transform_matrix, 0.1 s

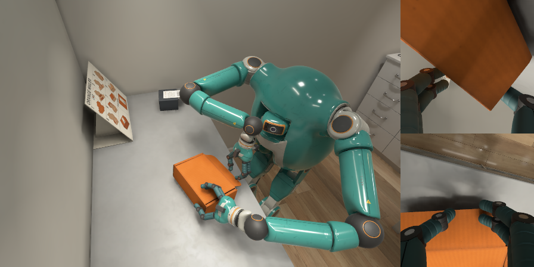R 336 34 60, 22 1 -98, -2 100 1, 34, tips 0 -26 145, 12 26 147, -12 24 145. L 529 68 82, 21 -92 -34, 74 38 -56, 57, tips 0 37 145, 12 -38 147, -12 -36 147. Base. Camera 803 448 831, -42 -61 -68, -83 56 2
right matrix: -0.976 -0.017 0.216 0.336 -0.015 1.000 0.012 0.034 -0.216 0.009 -0.976 0.060; gripper: 0.034; thumb: 0.000 -0.026 0.145; index: 0.012 0.026 0.147; middle: -0.012 0.024 0.145
left matrix: -0.640 0.740 0.209 0.529 0.135 0.376 -0.917 0.068 -0.757 -0.558 -0.341 0.082; gripper: 0.057; thumb: 0.000 0.037 0.145; index: 0.012 -0.038 0.147; middle: -0.012 -0.036 0.147
base: 0.000 0.000 0.000

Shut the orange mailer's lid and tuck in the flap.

right matrix: -0.977 -0.016 0.211 0.338 -0.015 1.000 0.005 0.033 -0.211 0.002 -0.978 0.044; gripper: 0.035; thumb: 0.000 -0.027 0.145; middle: -0.012 0.026 0.147
left matrix: -0.521 0.828 0.208 0.525 0.188 0.349 -0.918 0.068 -0.832 -0.440 -0.338 0.076; gripper: 0.056; thumb: 0.000 0.036 0.146; index: 0.012 -0.035 0.147
